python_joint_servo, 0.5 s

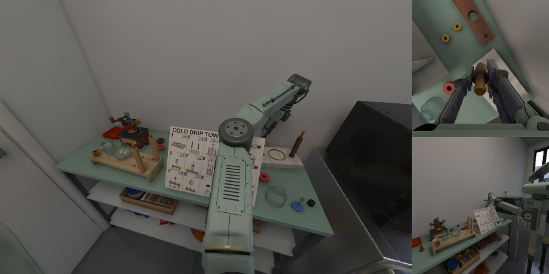R joints -23 105 85 51 -83 -106 84, 900 27 967, 8 25 -96, 95 -32 -1, 23. Torso joints 600. Base. Camera 235 39 1346, 73 36 -57, 44 -90 0
arm.servo_j([-0.406, 1.834, 1.477, 0.883, -1.448, -1.852, 1.461])
arm.gripper.move(0.023)
torso.move(0.600)
base.move(0.000, 0.000, 0.000)

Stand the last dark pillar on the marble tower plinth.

arm.servo_j([-0.361, 1.810, 1.483, 0.842, -1.429, -1.833, 1.447])
arm.gripper.move(0.010)
